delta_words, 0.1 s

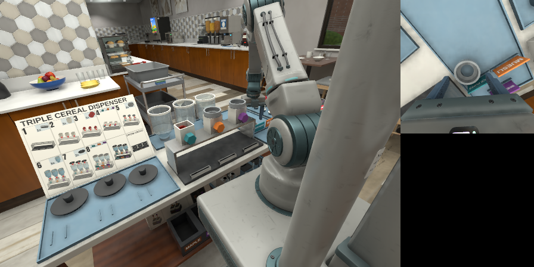R 241 431 867, 0 100 -1, 100 0 5, 87. Base. Camera 502, -4 50 86, 100 7 0

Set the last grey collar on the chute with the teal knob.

R left 1 down 8 near 1 tipaway 0 B500500500
